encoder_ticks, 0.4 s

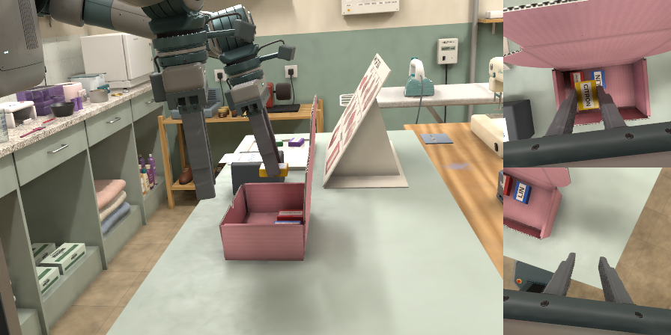R joints 103 61 -115 126 -97 73 -120, 498 -323 183, 7 0 -100, 8 -100 0, 45. L joints 71 9 -83 97 58 -94 79, 594 -69 127, 23 -2 -97, -11 -99 0, 37. Torso joints 838. Base. Camera 590 -998 406, -4 96 -29, 100 2 -7
3216,2741,741,3478,944,2882,684,45,2855,2145,1103,3148,2712,983,2943,37,838,0,0,2048

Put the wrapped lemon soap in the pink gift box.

3217,2738,742,3479,945,2883,687,45,2809,2016,1057,2956,2650,1075,2898,26,837,0,0,2048
